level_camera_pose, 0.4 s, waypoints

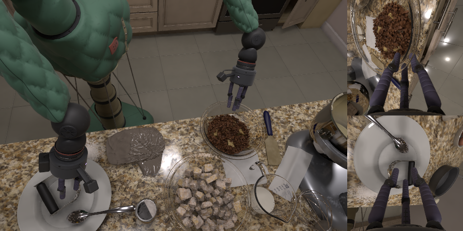R -248 628 122, -25 88 -40, -13 -44 -89, 32. L 280 663 439, -9 82 -57, -76 31 57, 25. Camera 734, 6 86 50, 100 -7 0
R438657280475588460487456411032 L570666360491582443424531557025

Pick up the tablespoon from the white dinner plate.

R448655281477581446524451416032 L570666360491582443424531557001
